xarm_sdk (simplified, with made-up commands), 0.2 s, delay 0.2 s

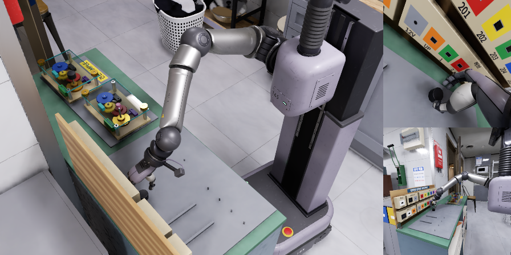R 625 -5 46, 0 0 -100, 99 -13 0, 38, tips 13 14 105, 20 64 105, 5 65 105, -8 34 55. Base. Camera 845 648 1054, -35 -58 -74, -85 52 0
arm.set_servo_cartesian([624.9, -4.9, 46.2, -180.0, 0.1, 82.6])
arm.set_gripper_position(403)
arm.move_thumb(12.5, 13.8, 104.9)
arm.move_index(19.8, 64.4, 105.3)
arm.move_middle(5.0, 64.8, 105.4)
arm.move_ring(-8.3, 33.9, 55.1)
base.move(0.0, 0.0, 0.0)

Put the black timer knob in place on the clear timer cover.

arm.set_servo_cartesian([624.9, -5.0, 30.4, -180.1, 0.1, 82.5])
arm.set_gripper_position(344)
arm.move_thumb(12.5, 18.8, 105.0)
arm.move_index(19.8, 60.4, 105.3)
arm.move_middle(5.0, 60.8, 105.4)
base.move(0.1, 0.0, 0.0)
